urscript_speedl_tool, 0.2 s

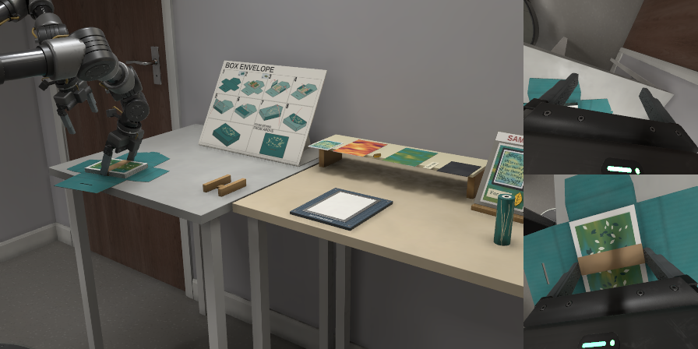R -451 558 1749, -38 91 19, 46 0 89, 110. L -590 455 1922, 14 93 35, 43 -37 82, 110. Base. Camera 576, -1 33 95, 100 3 0

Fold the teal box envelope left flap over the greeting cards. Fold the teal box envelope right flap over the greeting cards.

speedl(in_tool([0.029, 0.001, -0.063, 0.00, 0.00, 0.00]), a=5) # right
rq_move(0) # right
speedl(in_tool([-0.005, -0.006, 0.010, 0.00, 0.00, 0.00]), a=5) # left
rq_move(0) # left
set_base([0.000, 0.000, 0.00])
